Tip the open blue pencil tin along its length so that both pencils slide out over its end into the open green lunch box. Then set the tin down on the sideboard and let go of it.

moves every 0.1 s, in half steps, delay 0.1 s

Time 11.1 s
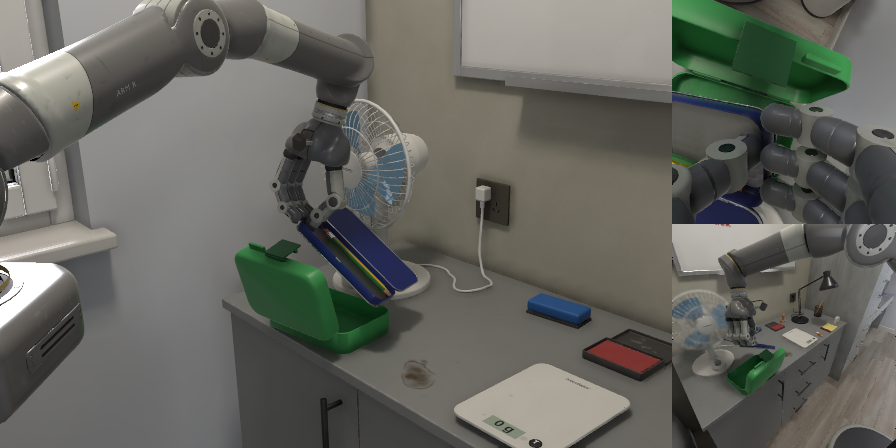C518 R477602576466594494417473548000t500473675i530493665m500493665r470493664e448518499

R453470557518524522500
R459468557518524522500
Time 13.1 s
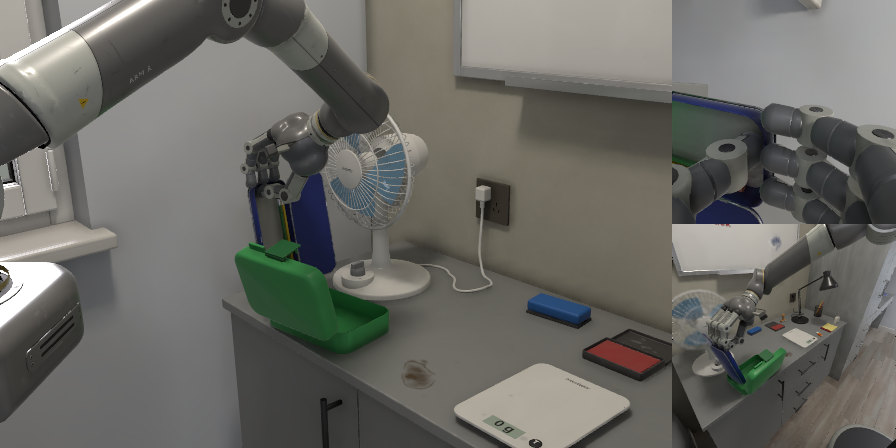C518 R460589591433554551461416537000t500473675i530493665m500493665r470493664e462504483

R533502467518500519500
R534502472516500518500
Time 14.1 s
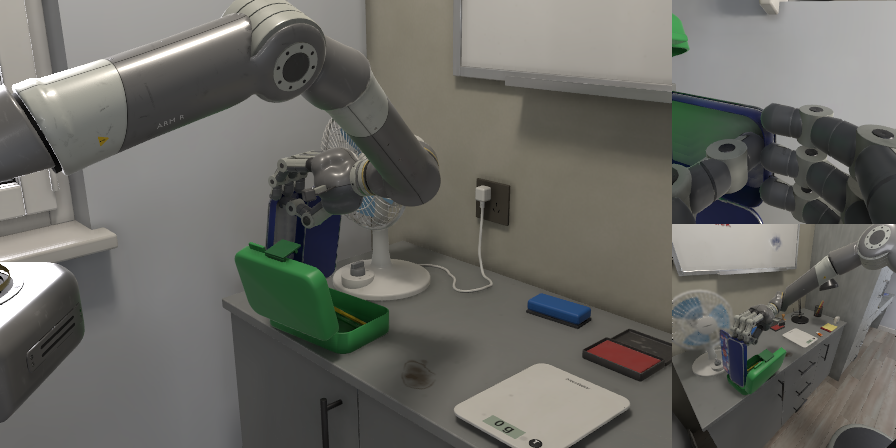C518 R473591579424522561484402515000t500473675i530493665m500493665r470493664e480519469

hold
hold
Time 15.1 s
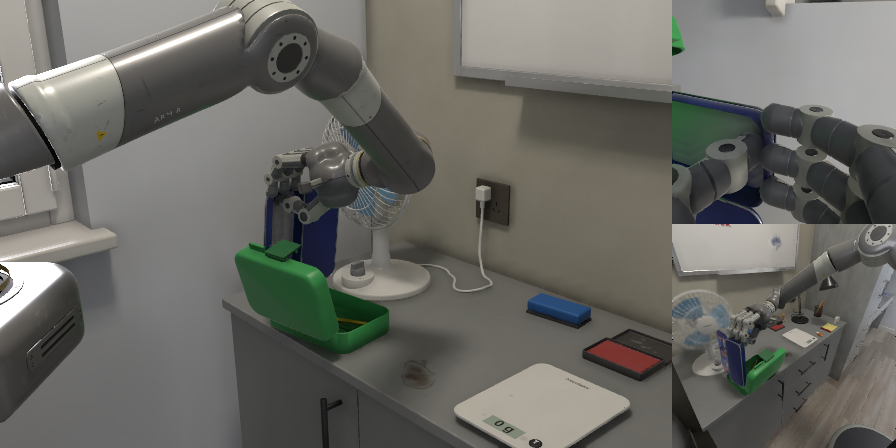C518 R470590582424529558479404520000t500473675i530493665m500493665r470493664e478517472

R483456530489480485500
R499452513491472483500
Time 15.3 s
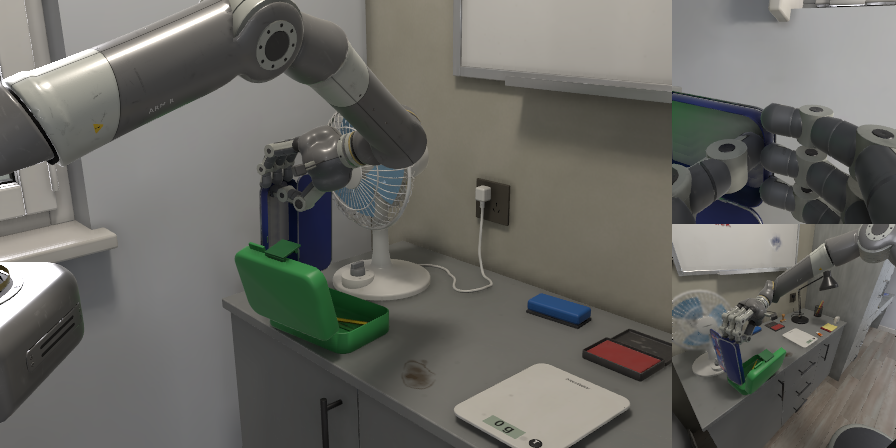C518 R467586586422536552472407523000t500473675i530493665m500493665r470493664e474515476

R519464488491472481500
R531478466489474479500
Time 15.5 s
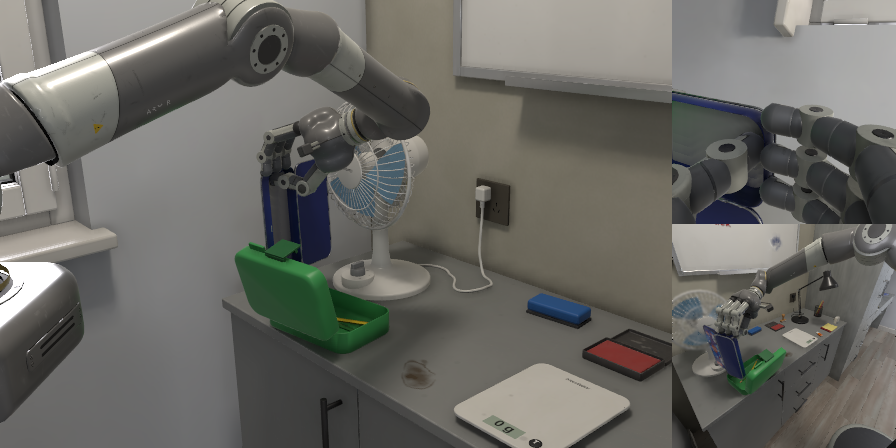C518 R468581586420543542463410522000t500473675i530493665m500493665r470493664e470516481

R537492450489476476500
R541504443489478474500
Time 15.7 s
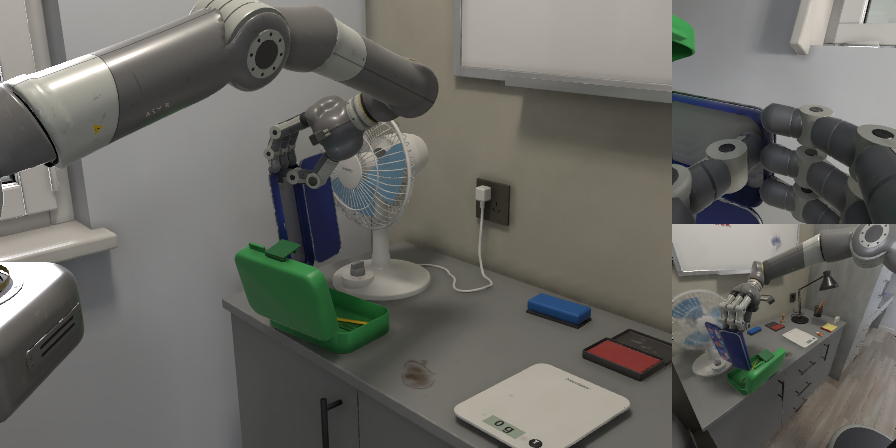C518 R472579582421552532453415522000t500473675i530493665m500493665r470493664e469518483

R541512440489480471500
R541516437489482471500
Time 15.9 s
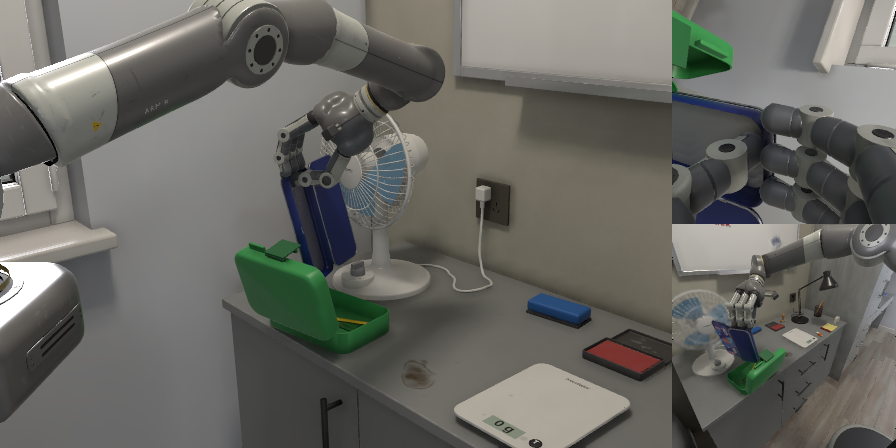C518 R477580575425561524443421522000t500473675i530493665m500493665r470493664e469517483

R540522436490482469500
R540526436492482468500
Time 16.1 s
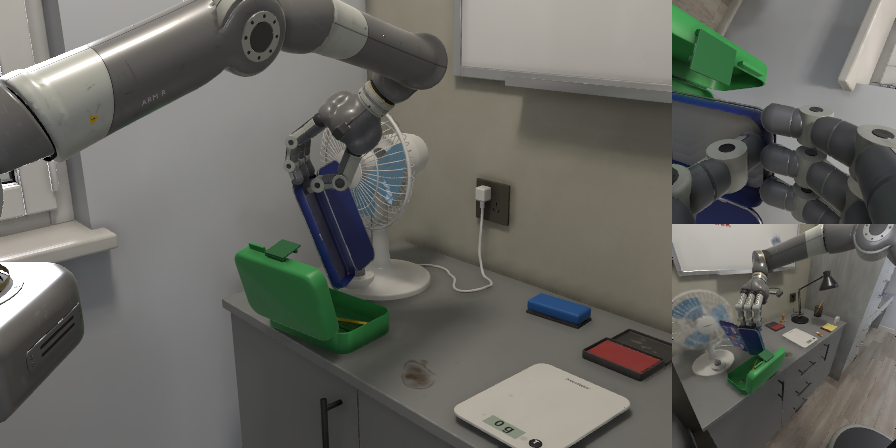C518 R481583568431570517433429521000t500473675i530493665m500493665r470493664e468514482

R541528434490484466500
R541530434491484465500
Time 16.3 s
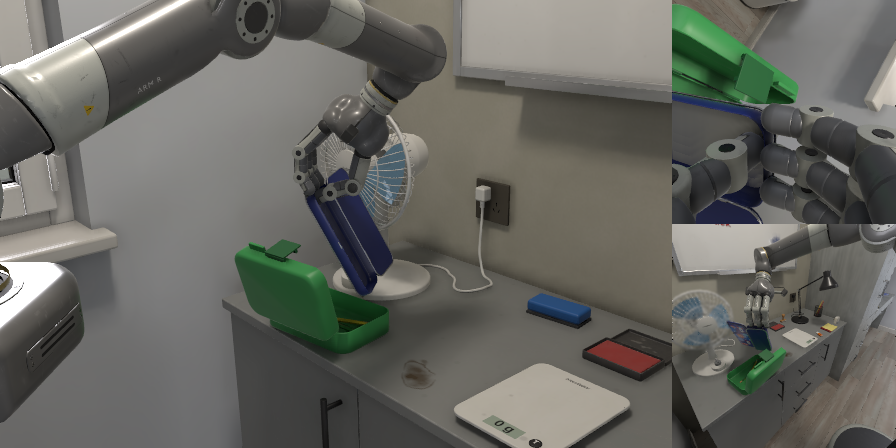C518 R486586561439579511423438518000t500473675i530493665m500493665r470493664e467509480

R540534436493484466500
R537536439494484468500e474450490
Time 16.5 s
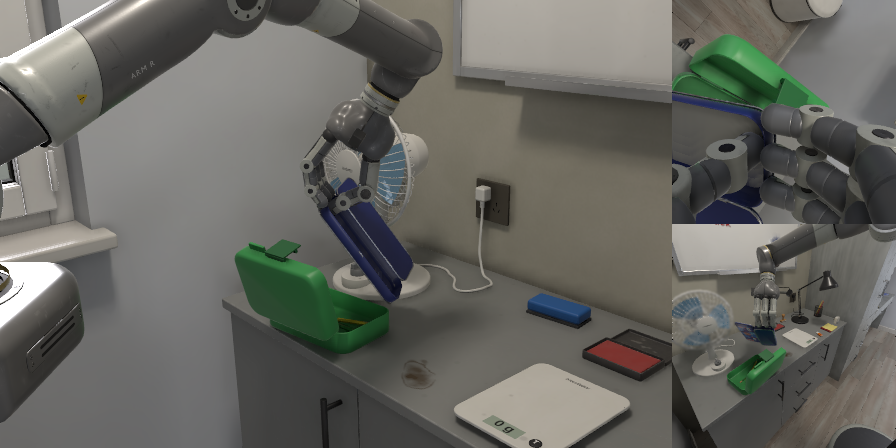C518 R490590554449586505415449515000t500473675i530493665m500493665r470493664e465503478

R540538439496484466500
R538538440496484466500
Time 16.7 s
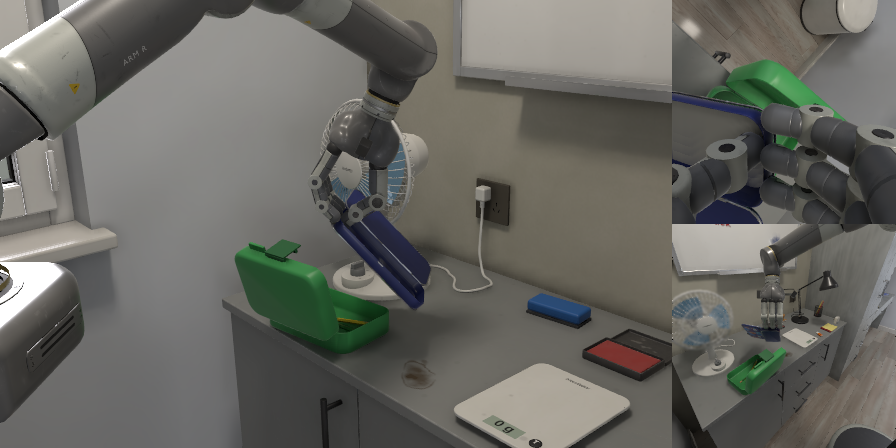C518 R495594547460592501409460511000t500473675i530493665m500493665r470493664e463498477

R538542440497484465500
R537546445499482466500
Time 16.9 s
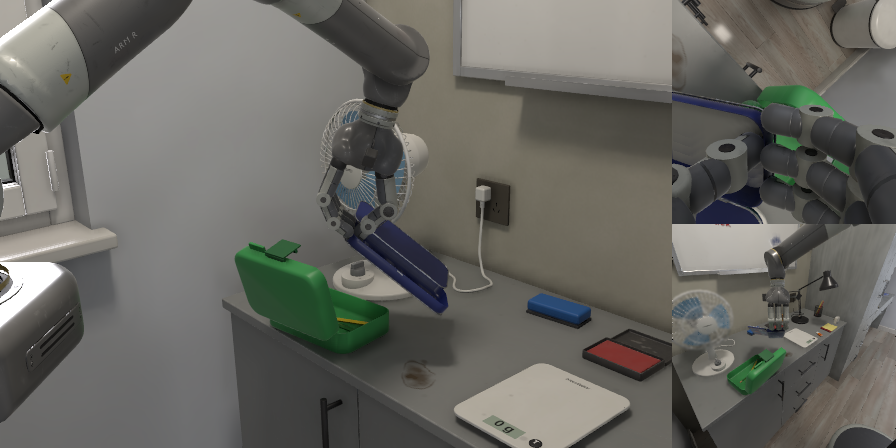C518 R500599540472596497404472505000t500473675i530493665m500493665r470493664e460493475

R536550446500480467500
R536556449501478469500
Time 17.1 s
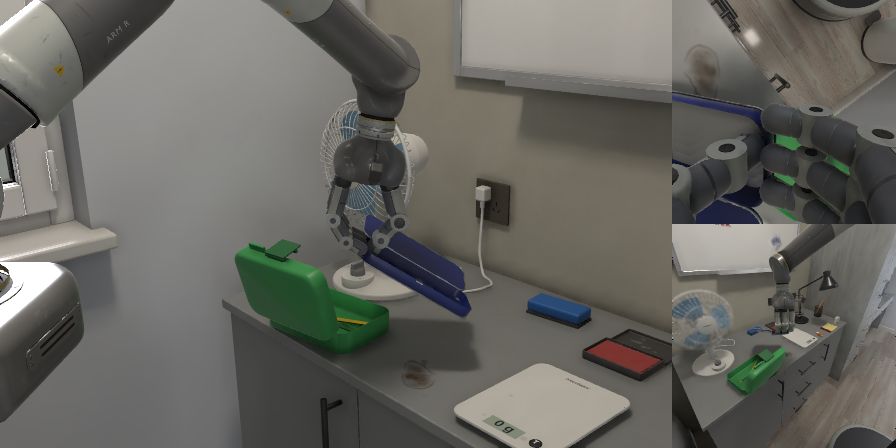C518 R504605534484599496401484498000t500473675i530493665m500493665r470493664e458488474

R535562453503478470500
R534568460503476470500
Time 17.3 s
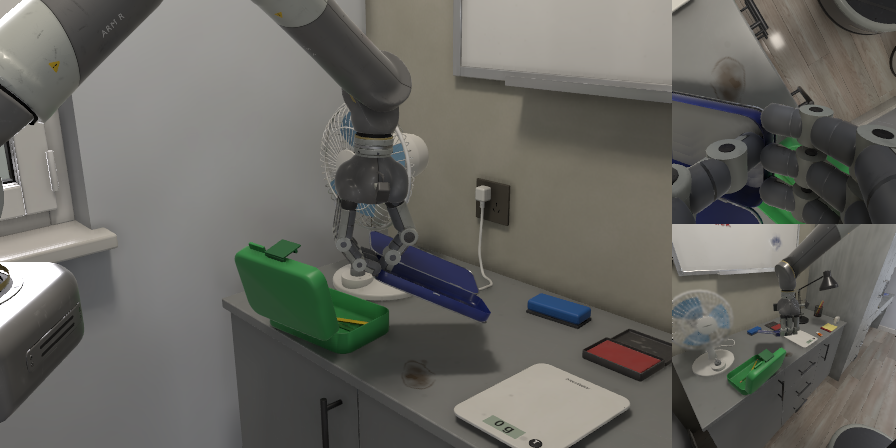C518 R509611528495600496401495490000t500473675i530493665m500493665r470493664e457486472

R531578469504476471500
R529588475506476473500
